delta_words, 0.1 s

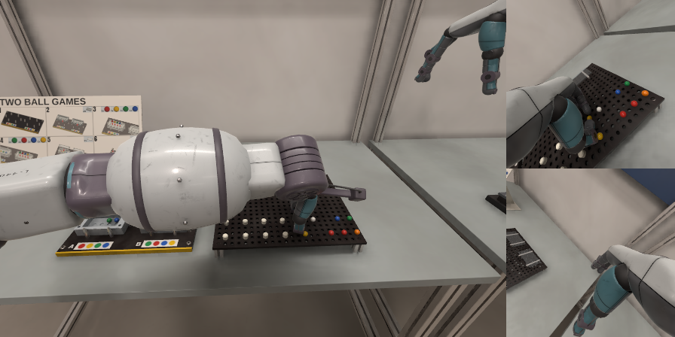R 455 106 564, 0 100 0, -39 0 92, 119, tips 21 -14 152, 30 130 154, 6 130 155. L 114 411 429, 1 100 2, -20 2 -98, 4, tips 24 -40 133, 26 -76 135, 9 -54 93. Base. Head -23 31. Camera 1244, 0 52 86, 100 0 0

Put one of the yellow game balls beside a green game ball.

R right 0t500500500 L down 1 close 2t500498500i500501500m500500500
